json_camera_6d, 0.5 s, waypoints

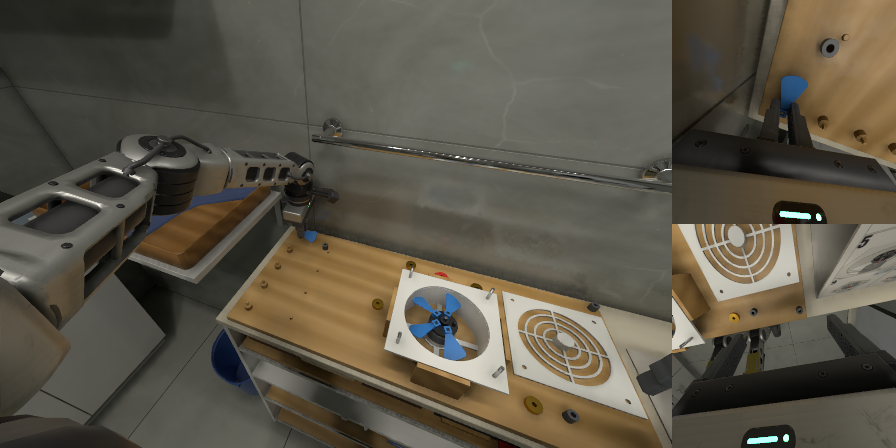R 446 209 300, 0 77 63, 94 22 -27, 110. L -96 18 729, -4 68 73, -25 70 -66, 12. Base. Camera 1322, 0 -77 -63
{"right": {"position": [0.446, 0.209, 0.300], "rotation": [0.348, -0.595, 0.725, 0.938, 0.221, -0.269], "gripper": 0.110}, "left": {"position": [-0.096, 0.018, 0.729], "rotation": [0.966, 0.215, -0.142, -0.255, 0.704, -0.663], "gripper": 0.012}, "base": [0.000, 0.000, 0.000]}

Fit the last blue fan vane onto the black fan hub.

{"right": {"position": [0.446, 0.209, 0.300], "rotation": [0.348, -0.595, 0.725, 0.938, 0.221, -0.269], "gripper": 0.110}, "left": {"position": [-0.096, 0.010, 0.722], "rotation": [0.966, 0.215, -0.142, -0.255, 0.703, -0.664], "gripper": 0.009}, "base": [0.000, 0.000, 0.000]}
